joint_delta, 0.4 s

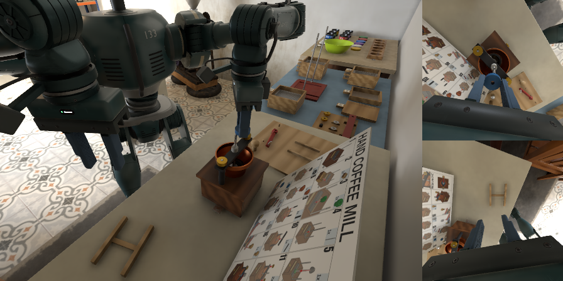R joints 108 27 -89 83 -75 101 87, 496 -118 273, 0 -1 -100, -50 -86 1, 40. L joints 107 40 -93 97 104 -96 122, 465 171 234, -1 0 -100, -90 43 1, 34. Torso joints 356. Base. Camera 804 -62 512, -72 32 -62, 42 91 -2

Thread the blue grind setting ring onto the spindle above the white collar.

L497493501510500505517466 B500500500
